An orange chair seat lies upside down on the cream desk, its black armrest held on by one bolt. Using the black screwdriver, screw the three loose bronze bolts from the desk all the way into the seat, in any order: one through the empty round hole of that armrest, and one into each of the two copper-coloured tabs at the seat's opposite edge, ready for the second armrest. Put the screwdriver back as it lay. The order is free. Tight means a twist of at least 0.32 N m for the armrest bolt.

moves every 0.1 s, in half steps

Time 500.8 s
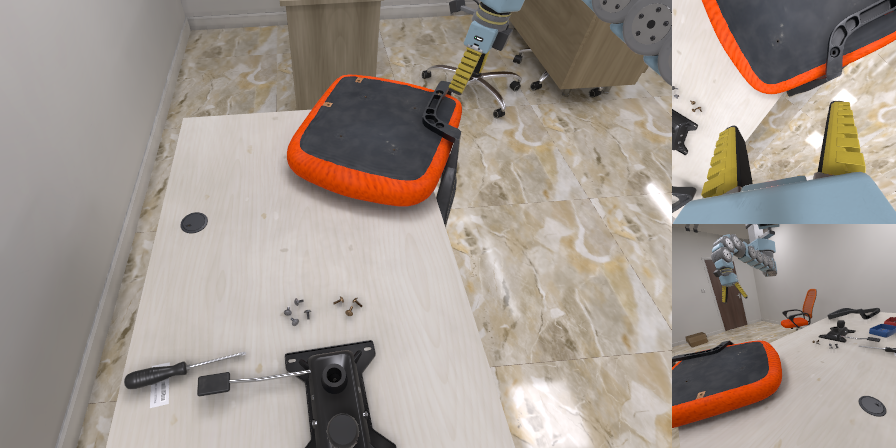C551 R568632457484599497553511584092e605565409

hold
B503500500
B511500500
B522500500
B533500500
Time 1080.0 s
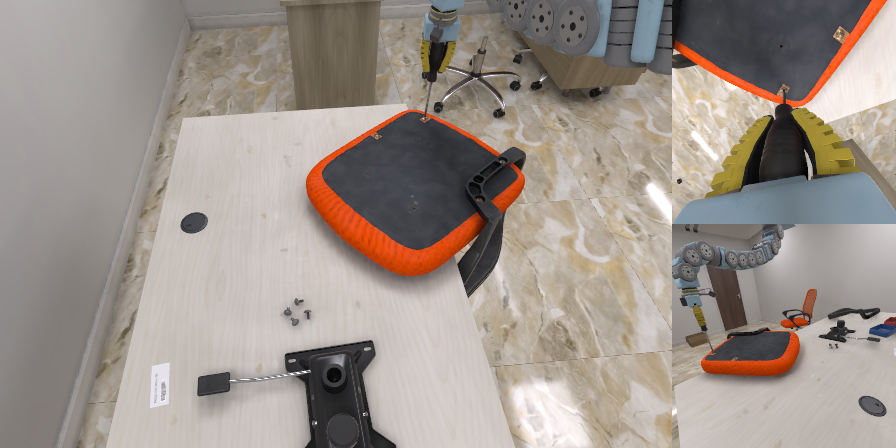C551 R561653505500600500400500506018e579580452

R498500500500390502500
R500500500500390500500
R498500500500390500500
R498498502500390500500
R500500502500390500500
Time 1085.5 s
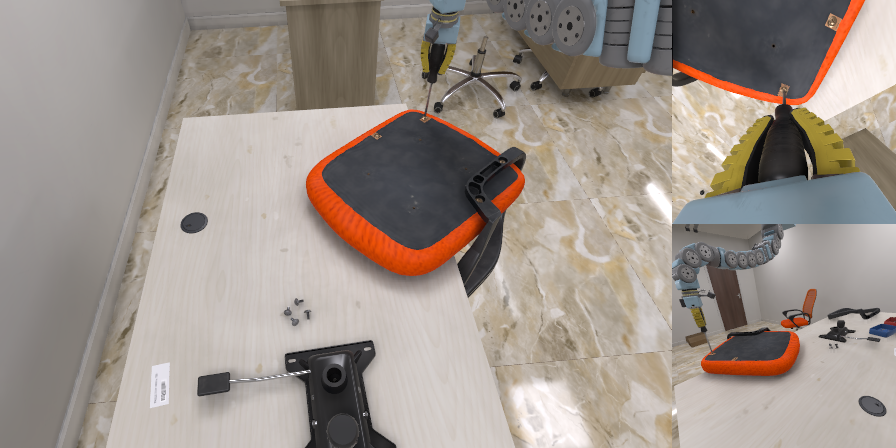C551 R562654506499600500403500522018e580580452

R500502498500608498500
R500502498498612498500e482474504
R502502498500610498500e476466501
R502502498500604498500
R500502498500580498500
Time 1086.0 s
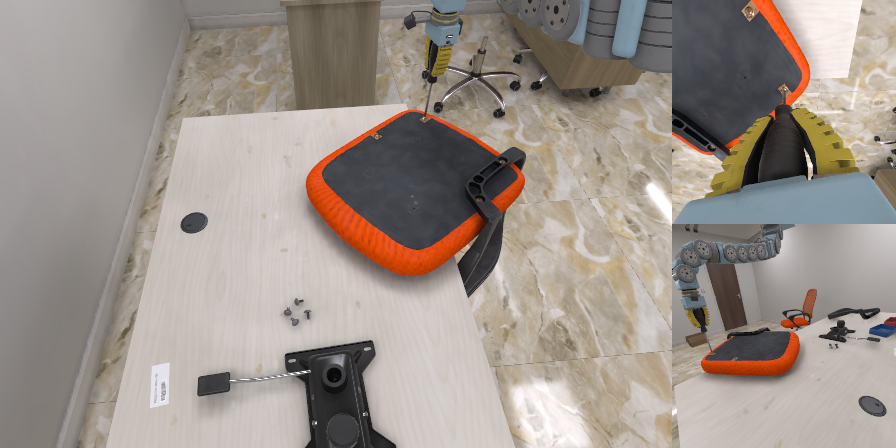C551 R562654506499600500478500598018e575573452

R502502496500552496500
R502502496500538496500
R502502498500536498500
R502502498500536498500
R504502498498534498500
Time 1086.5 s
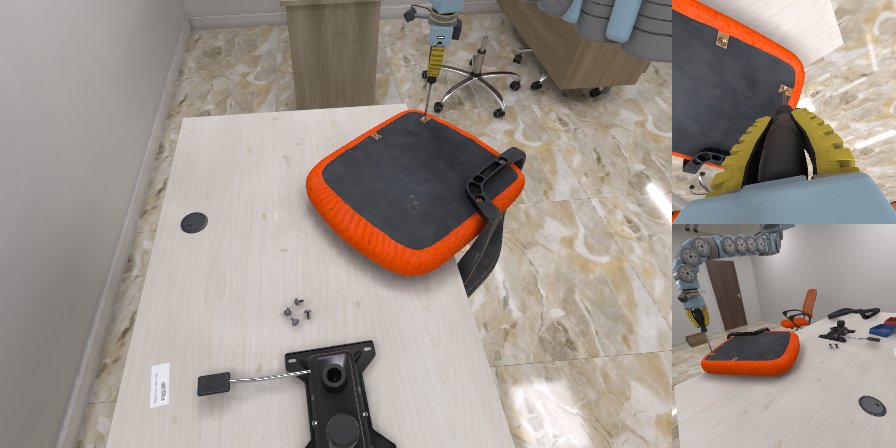C551 R561654506500600501520499598018e573567453

R504502498498548498500
R502502498500576500500
R502502498500582500500
R500502498500550498500
hold
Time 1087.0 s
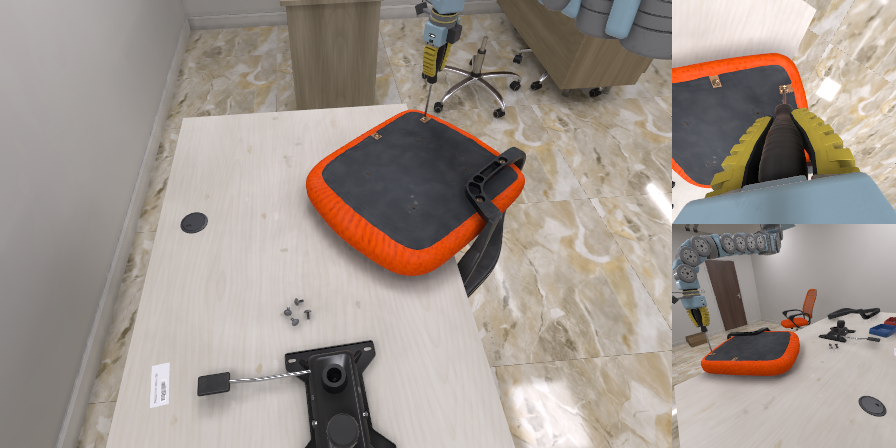C551 R562654506500600501569500572018e573566454

hold
R502498500498486498500
R502494500498474498500
R500492500500482498500
R500494500500486500500
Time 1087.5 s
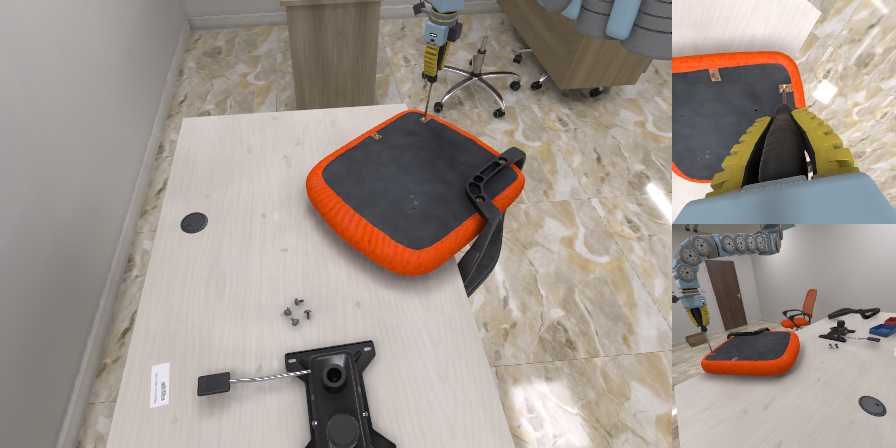C551 R562653505500600501561499579018e572565454

R500496500498452500500
R498496502498414498500
R498498502500398500500e501490506
R500500498500396500500
R500498502500394500500
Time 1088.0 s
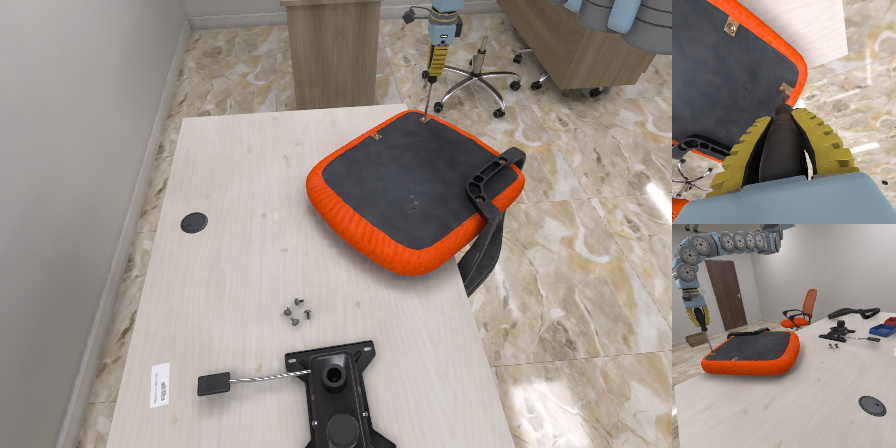C551 R562653505501600500490500599018e572563455

R498496502498390500500
R500498500498390500500
R498498500500390502500
R498498502500390502500
R500498502498390500500
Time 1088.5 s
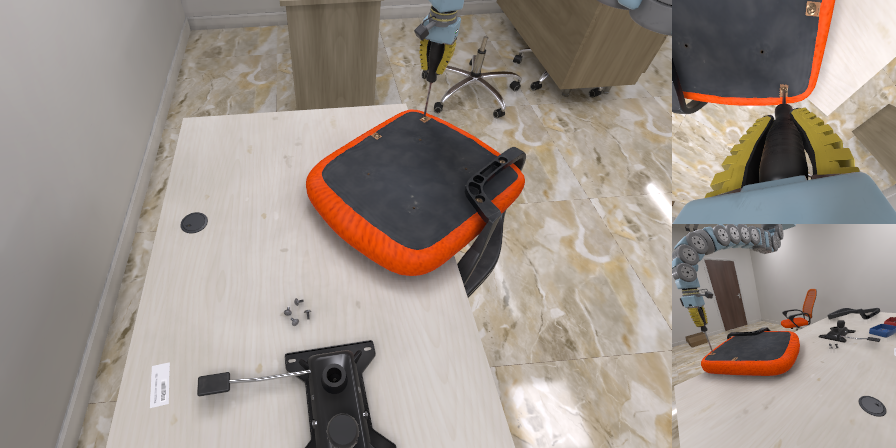C551 R561653506500600500413500549018e574557459

R500498500498388500500
R500500500500388500500
R500498500500390500500
R500500500498390502500
R500500502498390502500
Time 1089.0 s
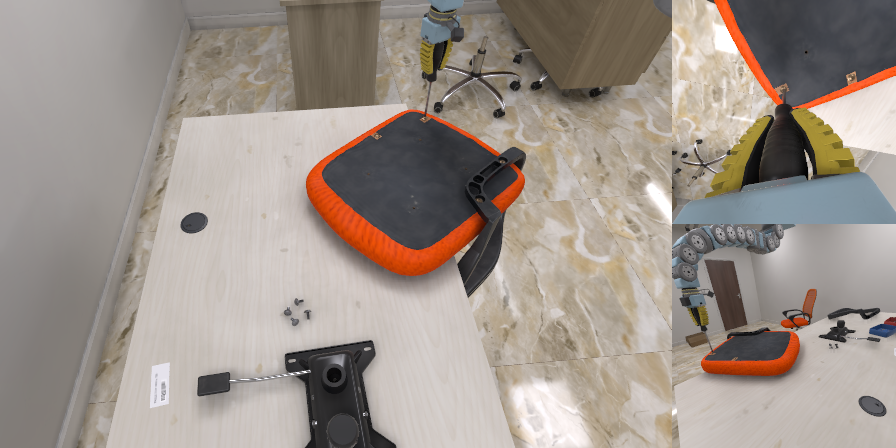C551 R561653506501600500422501438018e578556461

R500502500500390500500
R498500500500390500500e523524493
R500498502498390502500
R502500502498390502500
R500502500500394502500
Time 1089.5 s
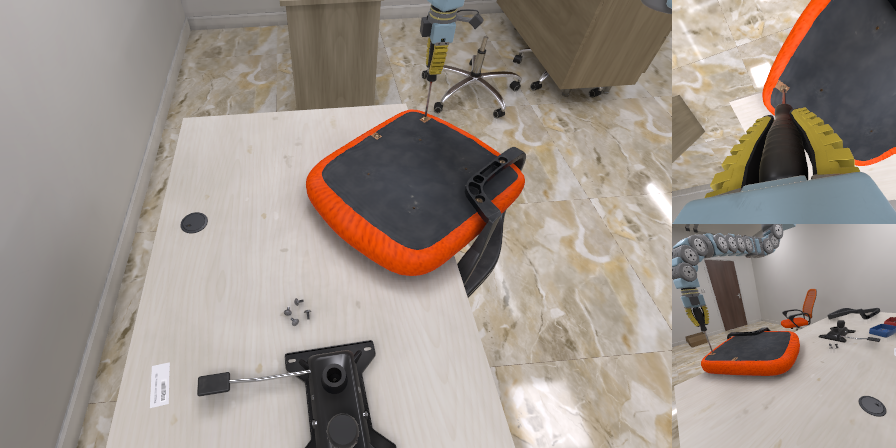C551 R561653506501600499506499400018e584564459

R498502502500396500500
R500500502500394500500
R500502498500422500500
R502500500500466500500
hold
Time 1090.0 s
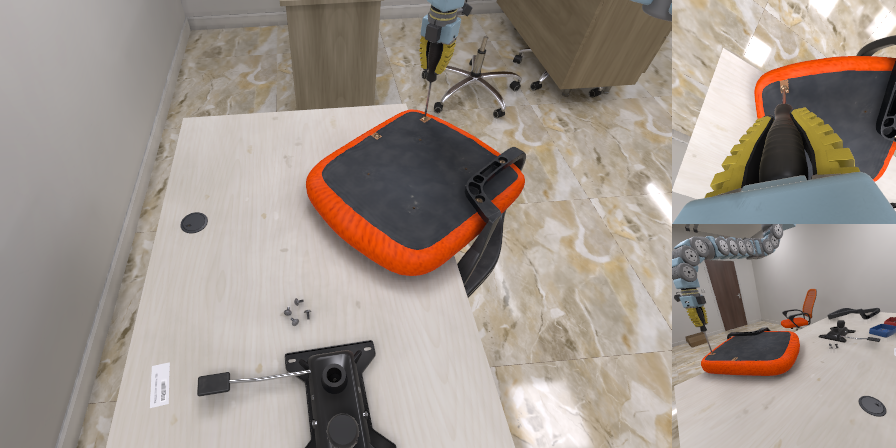C551 R561653506500600500580500440018e584566459

hold
hold
R500500500
R500502500
hold
R500504500
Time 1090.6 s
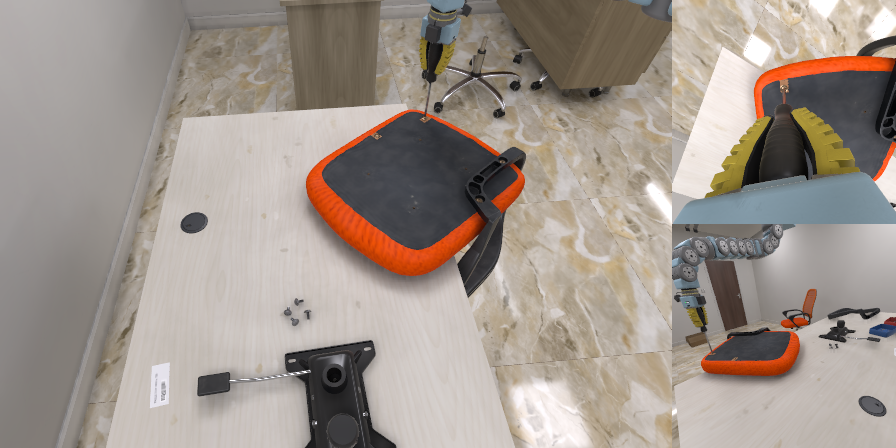C551 R561653506500600500580500440018e584566459

hold
hold
R500502500
hold
R498502500
hold
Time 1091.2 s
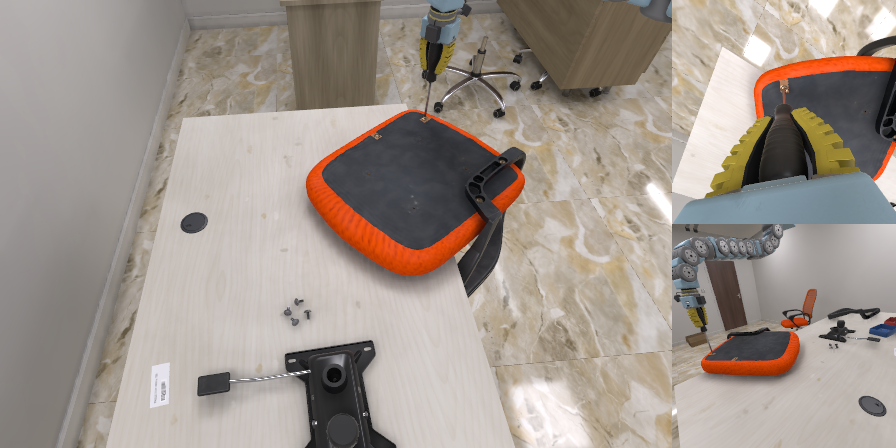C551 R561653506500600499580499440018e584567459

hold
hold
R500504500
hold
hold
R500502500
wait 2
R500502502
hold
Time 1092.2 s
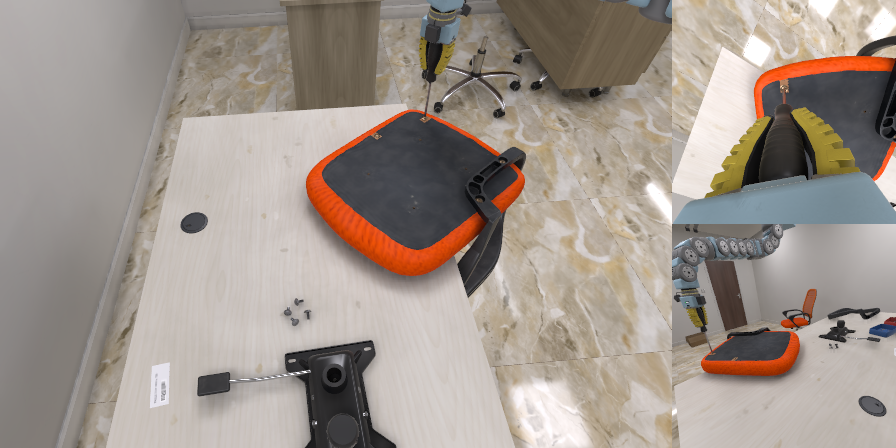C551 R561653506501600499580499440018e584567459

hold
R498504500
hold
hold
R500502500
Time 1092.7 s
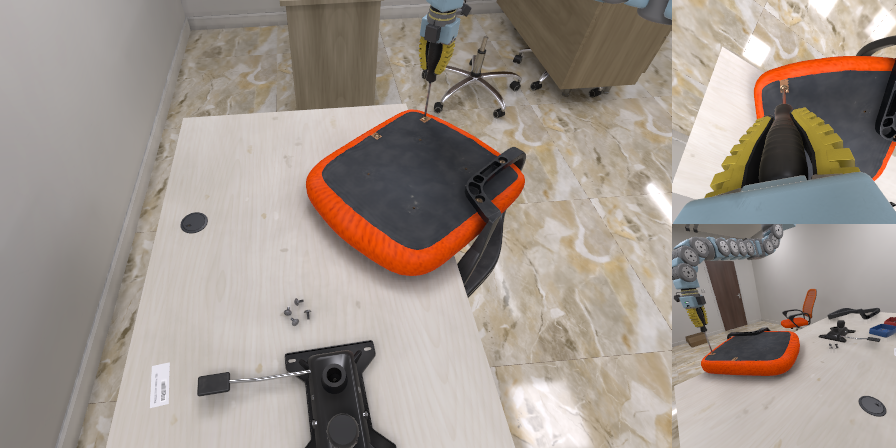C551 R561653506501600499580499440018e584567459

hold
hold
R498502502
hold
hold
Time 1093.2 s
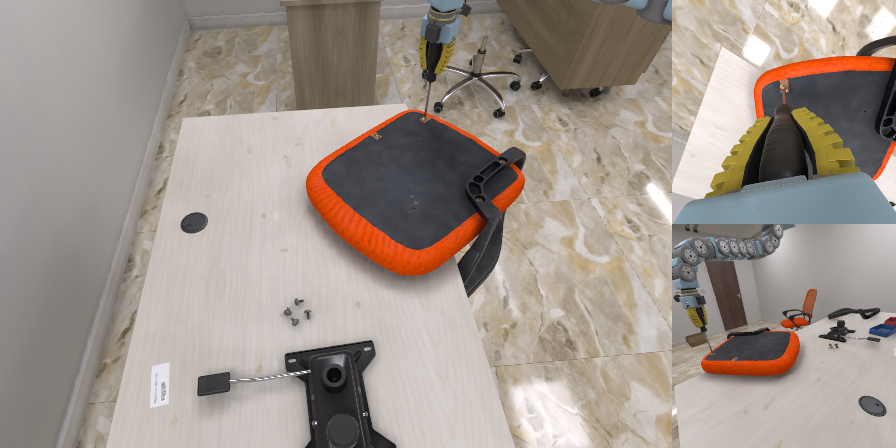C551 R561653506500600499580499440018e584567459

R498504500
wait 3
R500502500
hold
R498502502
hold
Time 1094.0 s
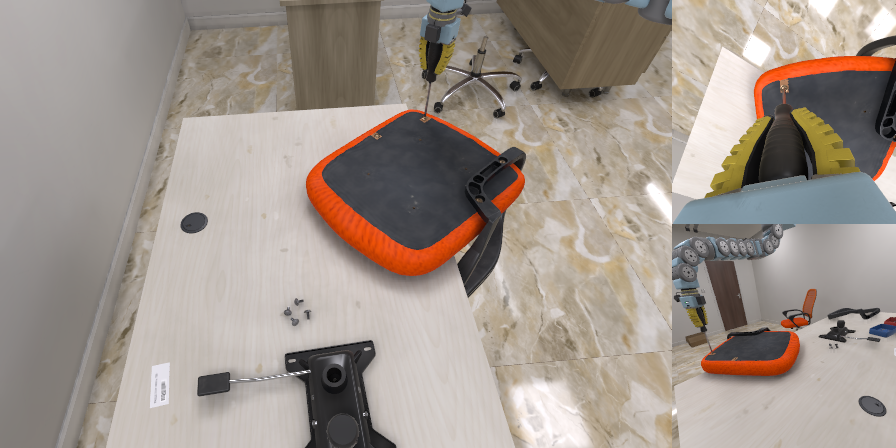C551 R561653506500600499580499440018e584567459

R498504502502502500500
R498504502502514502500
R498504502502520502500
R498504502502490500500
R498504500502460500500
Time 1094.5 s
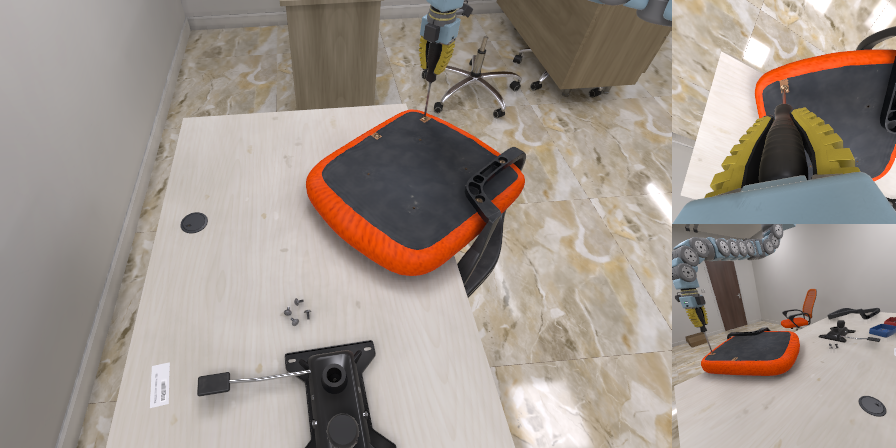C551 R561653506501600499578499437018e583567459

R498504500502480502500
R500498502500512502500
R498498502500516500500
hold
hold
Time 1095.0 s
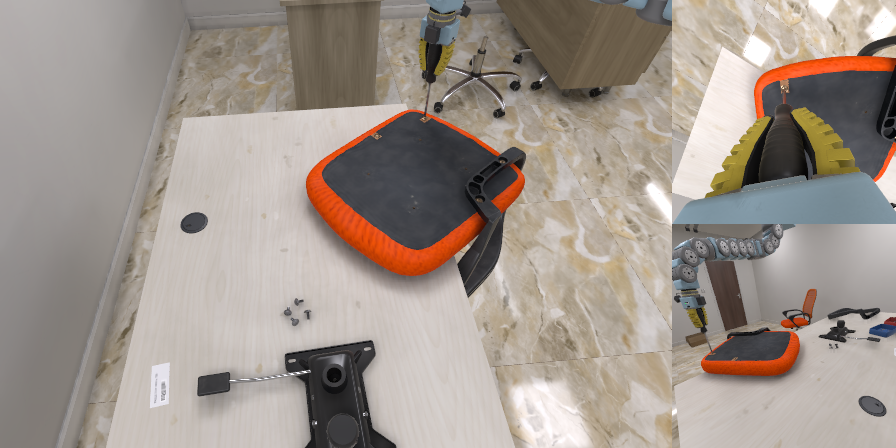C551 R561654506501600500580499440018e583567459

hold
hold
R498502502
R500504502502508502500
R500504502502546502500e506514495
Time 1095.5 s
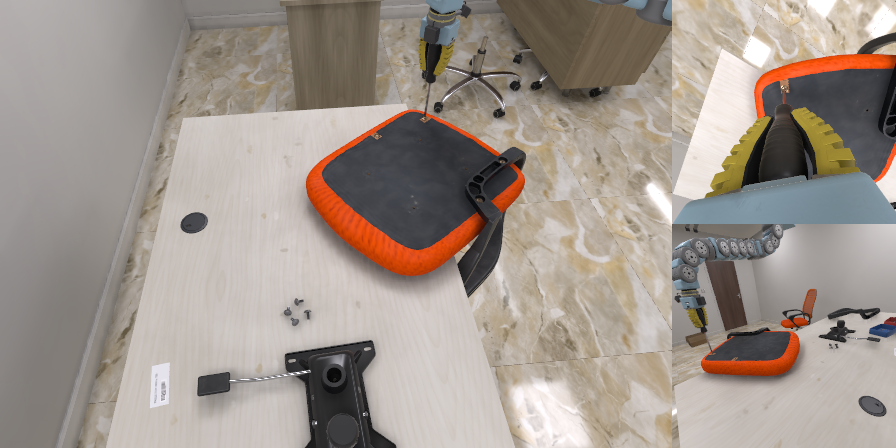C551 R561654506500600500575499434018e583568458

R502504504502588502500
R500504502502608500500e494548481
R502504502502612500500
R504504500502612502500
R504504498502612502500
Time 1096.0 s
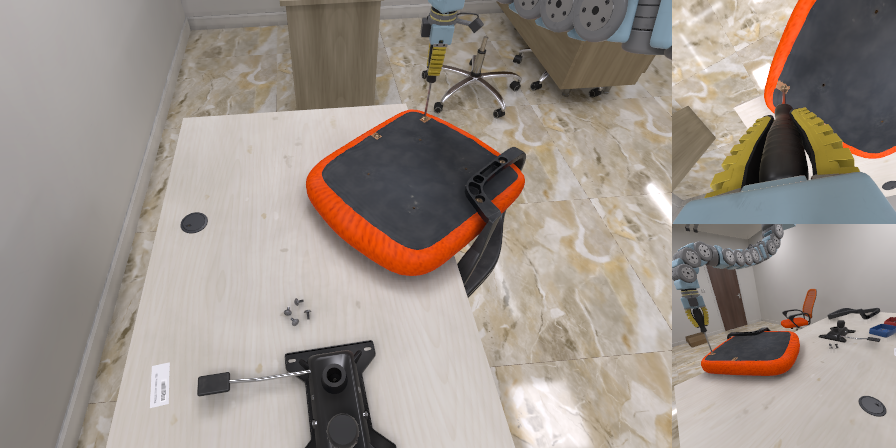C551 R562654506499600500483500401018e582578454

R504506498500610500500
R502506498498610498500
R504506496500610500500
R504506496500610500500
R502506498498590500500
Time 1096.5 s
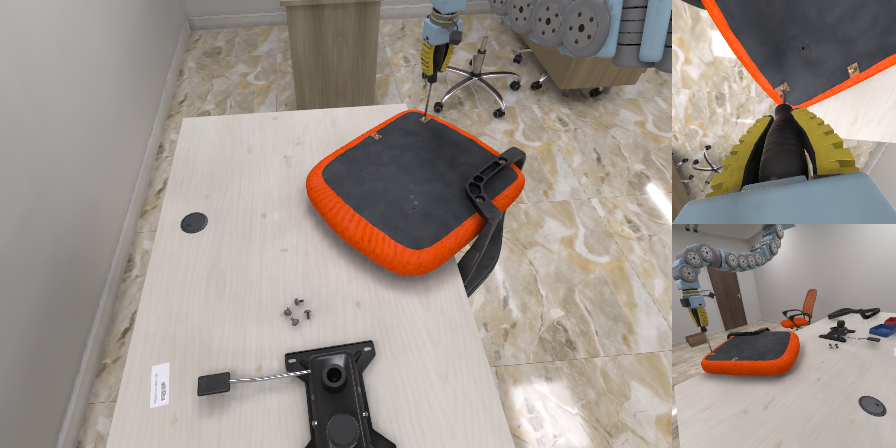C551 R562654506499600501410500456018e581582452

R502504498498562498500
R502504496500544498500
R500504498500538500500
R502504500498536500500
R502504498500536500500
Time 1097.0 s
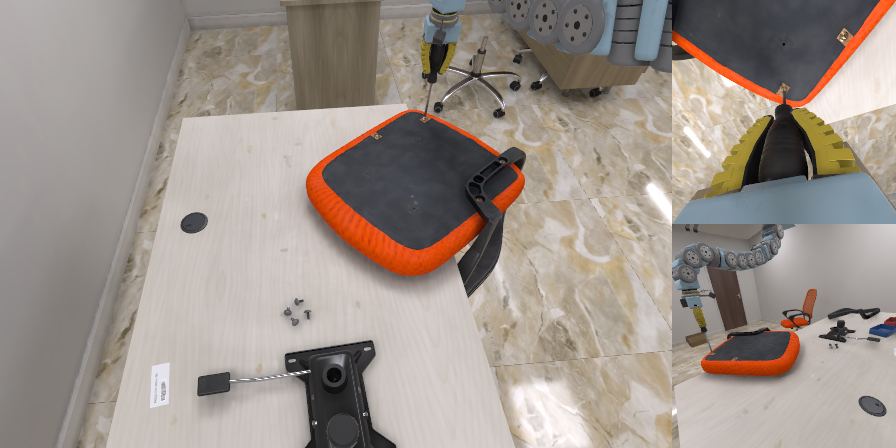C551 R562654506500600500400500503018e580581452

R502504498500548500500
R502504498500578500500
R502504500500600500500
R500504498500608500500
R502504498500610500500
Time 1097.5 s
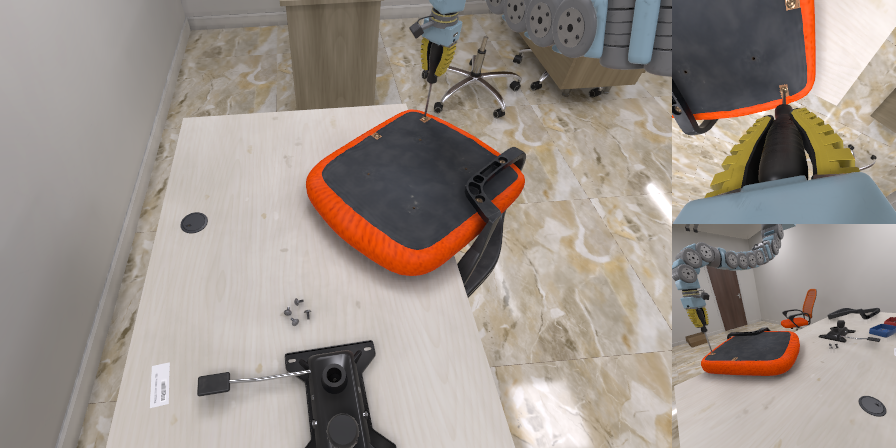C551 R562654506499600500435499576018e580581452

R502504498500610500500
R502504498498610498500e480472502
R500504498498608498500
R500504496500604498500
R502502496500580498500
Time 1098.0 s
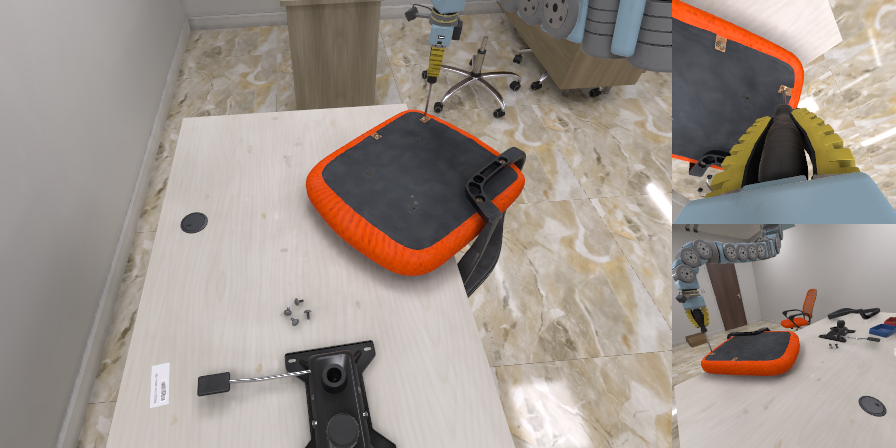C551 R562654506499600500529500596018e575573452

R500504496500550498500
R500504496500536498500
R502504496500534498500
R502504498498534498500
R502504498498534500500
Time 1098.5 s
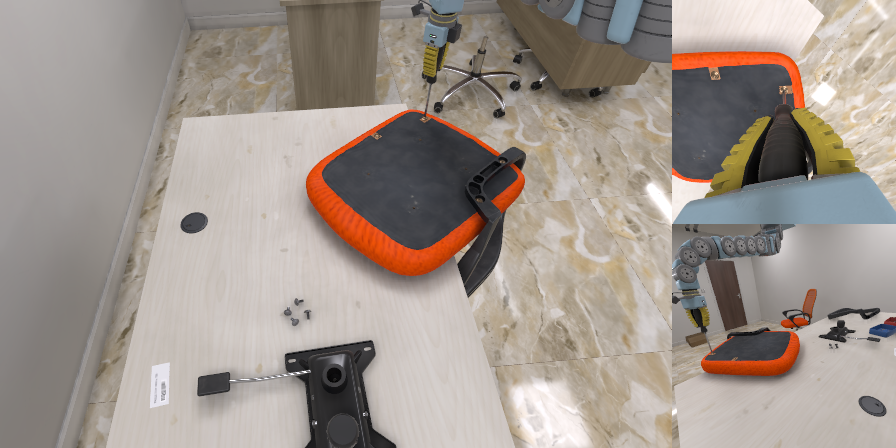C551 R561654506500600501558500581018e573568453

R504504496498530500500
R502504496498518498500
hold
hold
R502502496500498500500
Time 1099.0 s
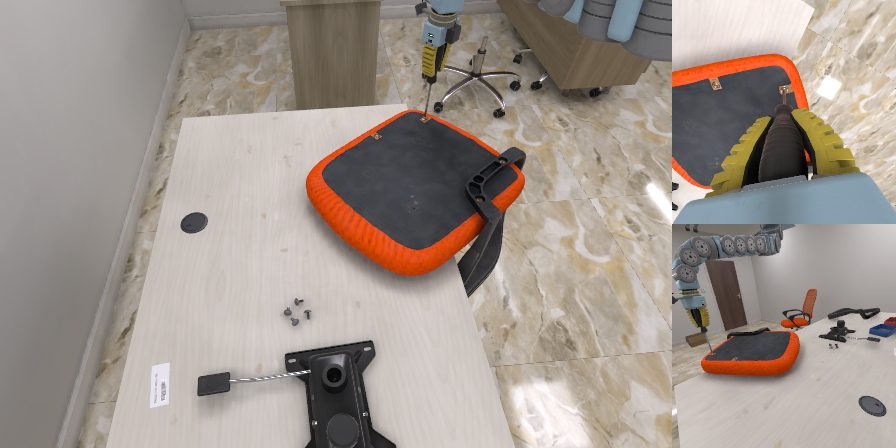C551 R562654506500600501569500572018e573567454

R502498496500486500500
R502494498498476500500
R502492500498482498500
R502494500498486500500
R500498500498454500500
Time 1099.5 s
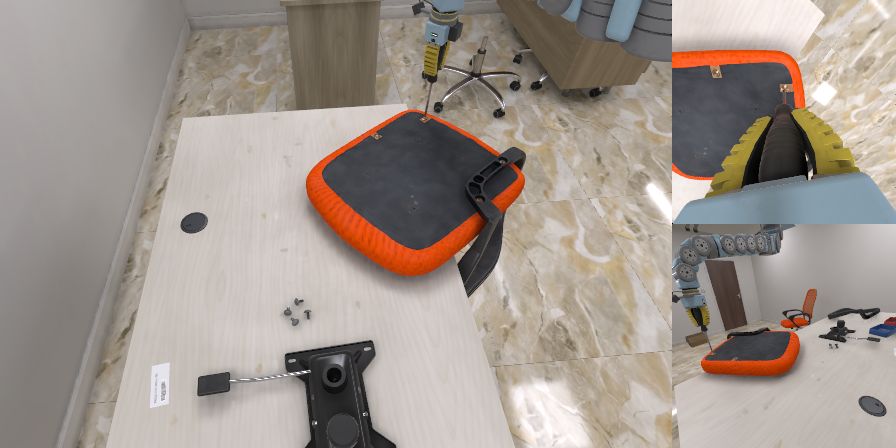C551 R562653505500600500554500584018e573566454

R500498502500416500500
R498500502500396500500e509532491
R496498504502390500500
R500500500500390500500
R500502498500390500500
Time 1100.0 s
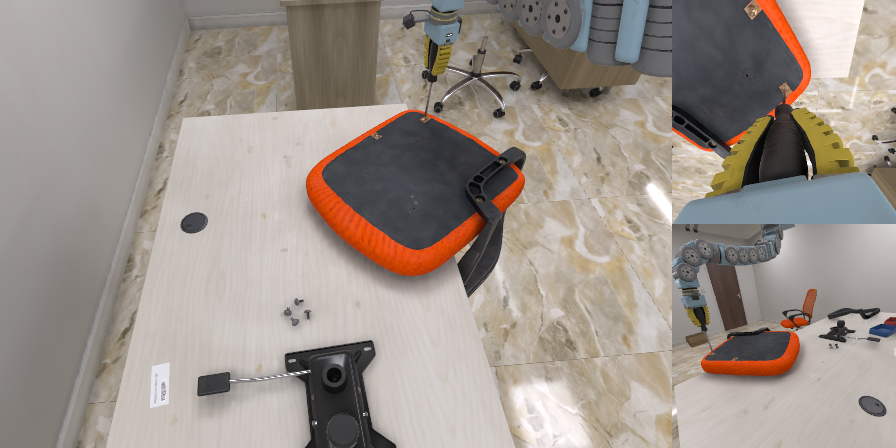C551 R562653505501600500457500590018e576576452

R500500502500390502500
R500502500498390502500
R498498502498390500500
R496496504500390500500
R500498504500390500500
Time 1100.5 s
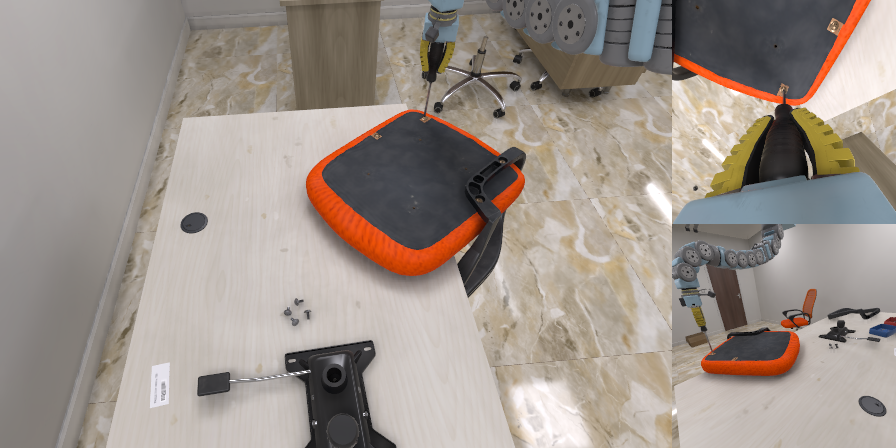C551 R561653506500600500400500506018e579579452

R500500500500388500500
R498498500500390502500
R498500502500390502500
R500500504500390500500
R500498502500390500500
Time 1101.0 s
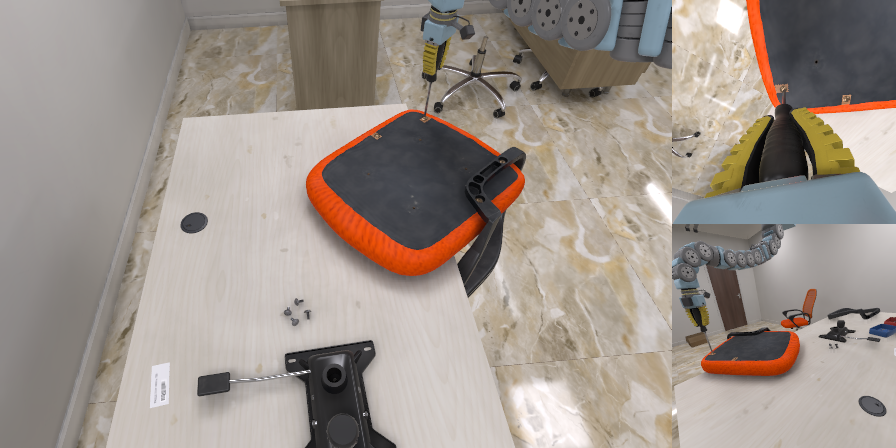C551 R561653506500600500446500416018e580579453

R498498500500390500500
R500500500500388500500
R500500498500388500500
R502502498500390500500
R500502500500390500500
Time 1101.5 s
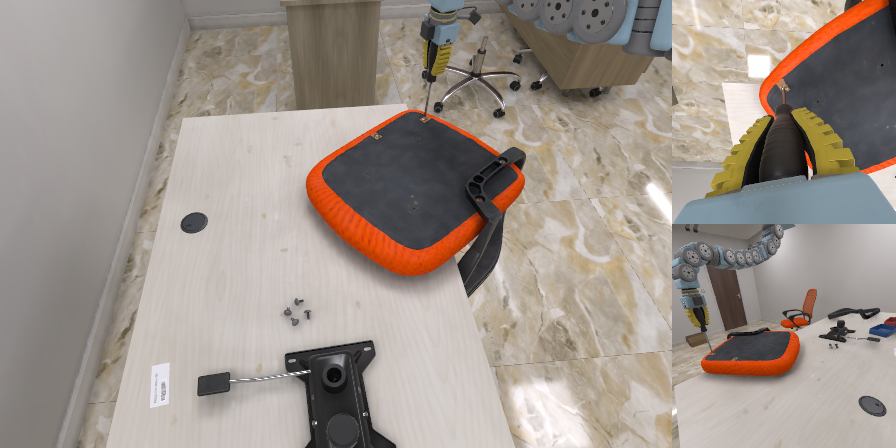C551 R561653506500600500549500413018e582578454

R500500500500394500500
R500500500500432502500
R500500500500476502500
hold
R500500500
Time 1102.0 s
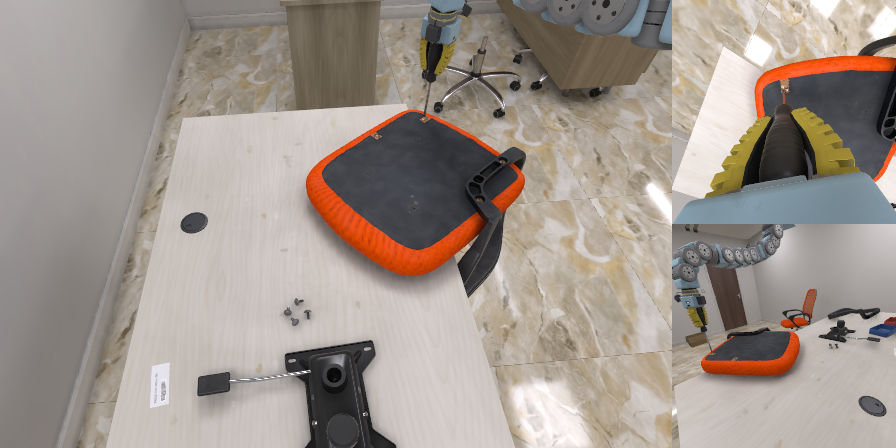C551 R561653506500600500580500440018e584576455

hold
hold
R500500500
R502500500
R502502500
hold
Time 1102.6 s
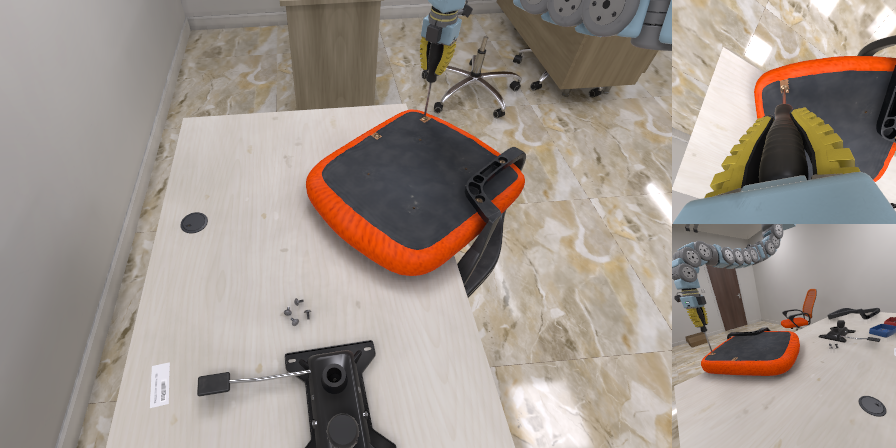C551 R561654506499600500580500439018e584576455

R500504500
hold
hold
hold
R500502500
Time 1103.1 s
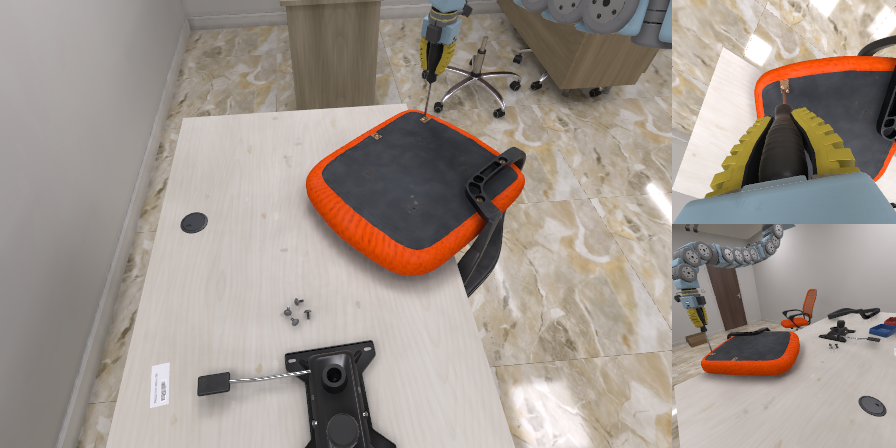C551 R561654506500600500579500439018e584576455

hold
hold
R502502500
hold
hold
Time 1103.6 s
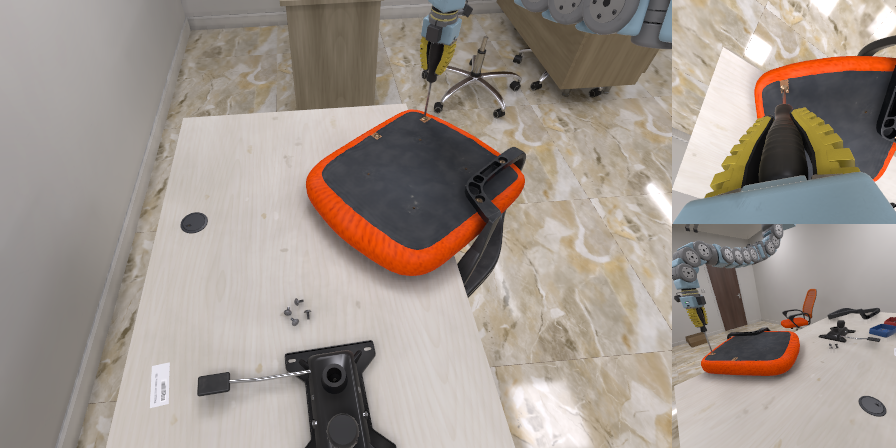C551 R561654506499600500580500439018e584576455

R500504500
hold
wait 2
R500502500
hold
hold
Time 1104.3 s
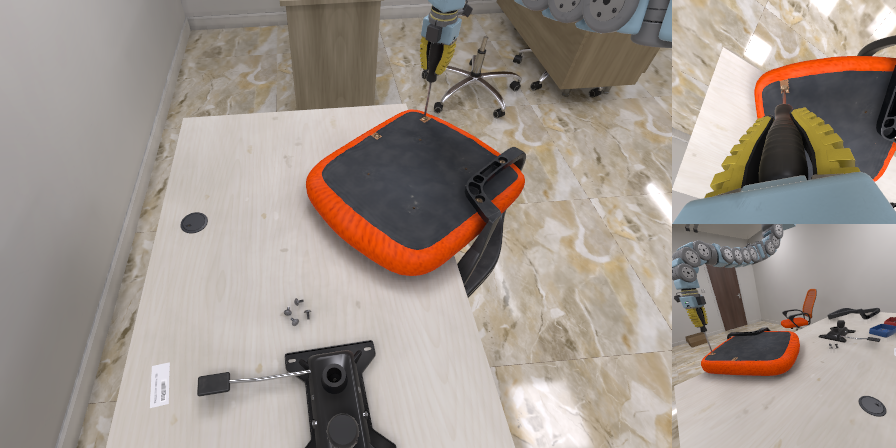C551 R561654506499600500579500439018e584575455

hold
R502502500
hold
hold
R500504500
hold
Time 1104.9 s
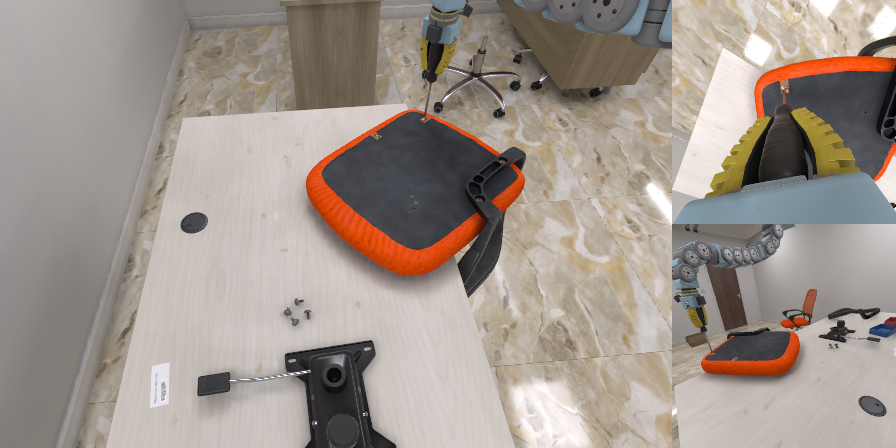C551 R562654506499600500579500439018e584576455

hold
R500502500
hold
hold
R502502500
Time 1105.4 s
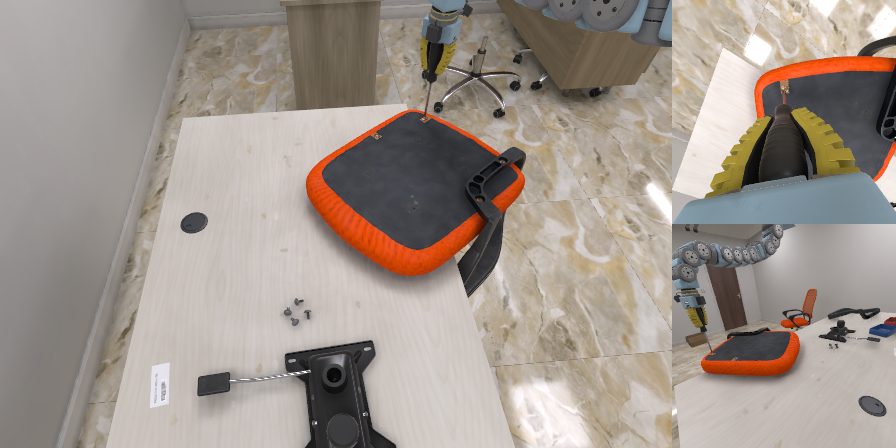C551 R562654506499600500579500439018e584575455

hold
hold
hold
hold
R498502498
hold
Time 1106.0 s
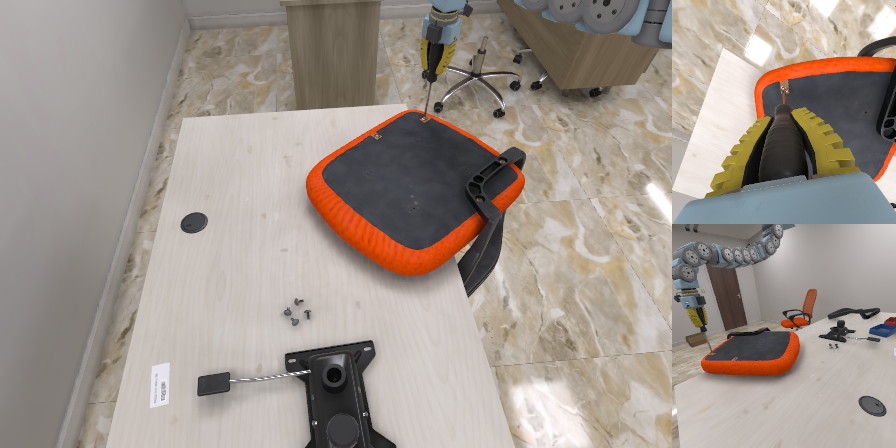C551 R562654506500600500579500439018e584576455

hold
R500502500
R500504500500502500500
R500504500500514500500
R500504500500520500500
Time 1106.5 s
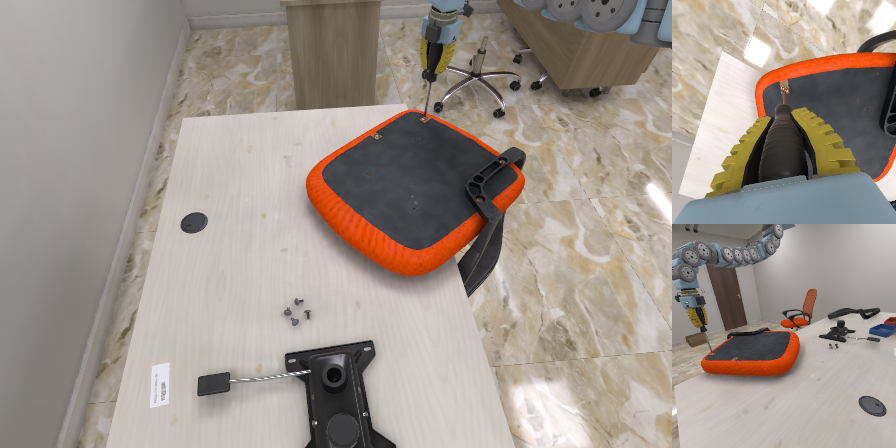C551 R561654506500600500577500436018e584575455

R500504498500490500500
R500504498500458500500
R502504498500478500500
R502504498500512500500
R502504498500516500500
